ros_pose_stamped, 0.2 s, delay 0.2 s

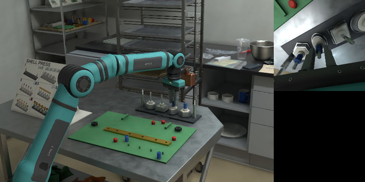R 927 91 79, 0 0 -100, -15 99 0, 24. Camera -188 -1311 799, 50 79 -35, 84 -55 -3
pose: {position: {x: 0.9271, y: 0.0908, z: 0.0786}, orientation: {x: 0.075, y: -0.997, z: 0.000, w: 0.001}}
gripper: {position: 0.0241}

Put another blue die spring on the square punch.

pose: {position: {x: 0.9242, y: 0.0897, z: 0.0982}, orientation: {x: 0.075, y: -0.997, z: 0.000, w: 0.001}}
